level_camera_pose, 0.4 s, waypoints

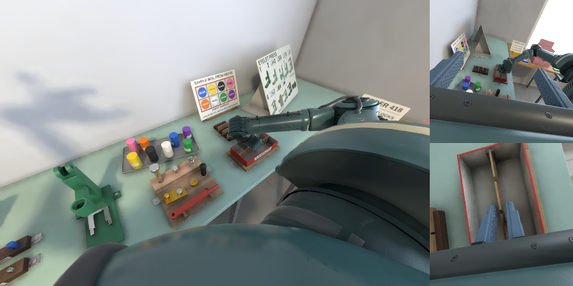R 179 479 466, 49 79 37, 60 0 -80, 15. L -399 36 210, 82 7 57, 57 -7 -82, 110. Base. Head -36 45. Camera 516, 0 70 71, 100 0 0
R545620367549579537560500420015 L400509302582507557557493418110 B500500500 E500500

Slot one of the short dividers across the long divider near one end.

R545618366549579537560500420016
